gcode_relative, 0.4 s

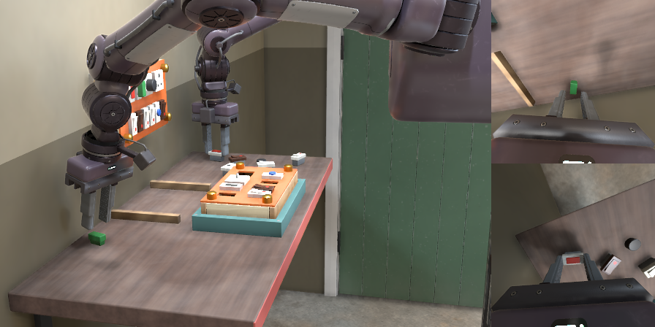R 575 -323 30, 0 0 -100, -97 26 0, 39. L 619 223 49, 23 -7 -97, 32 95 0, 29. Base. Camera 98 1119 432, 26 -92 -28, -96 -26 -3

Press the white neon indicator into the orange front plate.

T1 G91 G1 X-7.7 Y21.6 Z22.7 A0.1 B0.1 C0.7 S0.2
